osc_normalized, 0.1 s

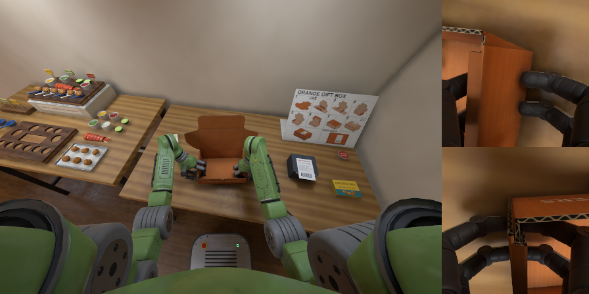R 433 -124 872, -4 6 -100, 0 100 6, 6, tips 19 -12 127, 18 10 126, -18 10 127, -18 -11 127. L 431 105 876, -20 -50 -84, -14 87 -48, 10, tips 18 12 124, 18 -14 125, -18 -14 125, -18 11 123. Base. Head 0 54. Camera 100 -1 1596, 58 0 -81, 0 -100 0

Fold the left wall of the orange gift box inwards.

[0.000, 0.000, 0.000, 0.000, 0.000, 0.000, 1.00, 0.000, 0.000, 0.000, 0.000, 0.000, 0.000, 0.000, 0.000, 0.000, 0.000, 0.000, 0.000, -0.002, -0.001, -0.010, 0.000, 0.000, 0.000, 1.00, 0.000, 0.000, 0.000, 0.000, 0.003, 0.007, 0.000, 0.000, 0.000, 0.000, 0.000, 0.000, 0.000, 0.000, 0.000, 0.000, 0.000]
